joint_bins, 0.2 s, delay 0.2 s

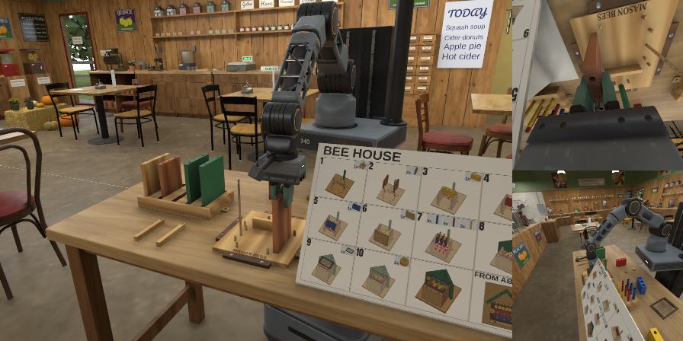R joints -14 52 81 0 46 1, 584 132 132, 0 0 -100, 23 -97 0, 17. Torso joints 578. Base. Camera 1210 562 468, -74 -59 -33, -62 78 -3

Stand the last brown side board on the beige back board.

128 124 129 128 131 128 77 128 128 128 128
